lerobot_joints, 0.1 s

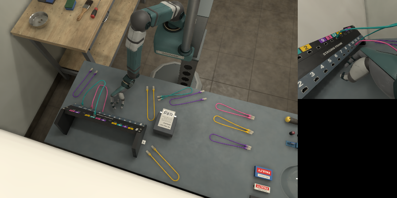R joints -69 53 114 -51 70, 246 593 892, -30 79 -54, 94 35 -1, 12, tips 15 28 124, 16 66 126, 6 43 74. Torso joints 670. Base. Camera -131 929 2090, 16 -34 -93, -95 -31 -5
{"j1.pos": -69.2, "j2.pos": 52.6, "j3.pos": 114.3, "j4.pos": -51.3, "j5.pos": 69.6, "grip.pos": 12, "thumb_x.pos": 15.0, "thumb_y.pos": 27.8, "thumb_z.pos": 124.4, "index_x.pos": 15.6, "index_y.pos": 65.6, "index_z.pos": 125.6, "middle_x.pos": 6.0, "middle_y.pos": 43.2, "middle_z.pos": 74.3, "t1.pos": 669.6, "forward.pos": 0.0, "left.pos": 0.0, "turn_left.pos": 0.0}

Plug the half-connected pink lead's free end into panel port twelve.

{"j1.pos": -68.5, "j2.pos": 53.4, "j3.pos": 113.3, "j4.pos": -51.0, "j5.pos": 69.6, "grip.pos": 12, "thumb_x.pos": 15.0, "thumb_y.pos": 27.7, "thumb_z.pos": 124.4, "index_x.pos": 15.4, "index_y.pos": 65.6, "index_z.pos": 125.6, "middle_x.pos": 5.8, "middle_y.pos": 43.2, "middle_z.pos": 74.3, "t1.pos": 669.6, "forward.pos": 0.0, "left.pos": 0.0, "turn_left.pos": 0.0}
